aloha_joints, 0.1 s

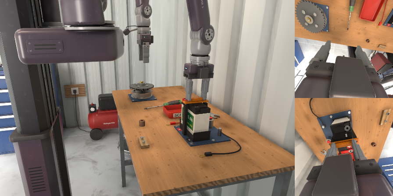R joints -19 38 40 83 5 19 104, 416 -60 161, -1 3 -100, -100 1 2, 51. L joints 22 21 21 132 -1 6 -20, 296 284 261, -1 0 -100, 0 -100 0, 82. Torso joints 886. Base. Camera 63 -733 395, 23 92 -31, 97 -24 -1
[0.382, 0.373, 0.369, 2.296, -0.024, 0.107, -0.357, 0.87, -0.330, 0.668, 0.707, 1.449, 0.094, 0.323, 1.822, 0.54, 0.886, 0.000, 0.000, 0.000]

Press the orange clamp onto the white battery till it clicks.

[0.382, 0.373, 0.369, 2.297, -0.024, 0.107, -0.357, 0.87, -0.330, 0.678, 0.709, 1.443, 0.096, 0.317, 1.820, 0.44, 0.886, 0.000, 0.000, 0.000]
